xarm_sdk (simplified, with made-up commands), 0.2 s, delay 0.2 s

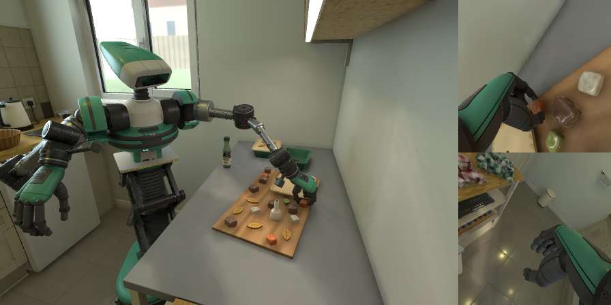R 520 -349 177, 0 -1 -100, 78 -63 0, 40, tips 15 19 124, 21 74 125, 4 74 126, -12 75 122, -27 77 109. L 653 418 33, -18 23 -96, -80 -60 1, 13, tips 15 -27 124, 16 -66 125, 6 -44 71, -10 -40 64, -21 -39 57. Base. Camera 1139 -245 540, -78 51 -36, 55 84 0
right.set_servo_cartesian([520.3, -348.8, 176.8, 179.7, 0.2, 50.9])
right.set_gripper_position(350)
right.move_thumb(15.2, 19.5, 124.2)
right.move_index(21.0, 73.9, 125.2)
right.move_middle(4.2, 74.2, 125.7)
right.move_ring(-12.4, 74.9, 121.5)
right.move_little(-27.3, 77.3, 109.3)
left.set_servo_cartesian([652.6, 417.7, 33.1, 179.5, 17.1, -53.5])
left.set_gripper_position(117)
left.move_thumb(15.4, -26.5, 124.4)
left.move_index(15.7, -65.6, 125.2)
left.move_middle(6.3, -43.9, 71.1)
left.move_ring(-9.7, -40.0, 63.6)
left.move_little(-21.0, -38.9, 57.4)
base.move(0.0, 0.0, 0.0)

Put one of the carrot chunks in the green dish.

right.set_servo_cartesian([520.3, -349.0, 176.9, 179.7, 0.2, 50.9])
right.set_gripper_position(353)
right.move_thumb(14.7, 18.8, 124.4)
right.move_index(20.9, 74.3, 126.0)
right.move_middle(4.2, 74.1, 125.7)
right.move_ring(-12.4, 75.2, 121.5)
right.move_little(-27.6, 77.3, 109.3)
left.set_servo_cartesian([651.8, 417.8, 35.6, 179.5, 17.1, -53.5])
left.set_gripper_position(0)
left.move_thumb(16.1, -34.2, 122.6)
left.move_index(16.5, -57.8, 123.3)
left.move_middle(6.3, -44.0, 66.2)
left.move_ring(-9.6, -39.9, 58.7)
left.move_little(-20.6, -40.0, 53.6)
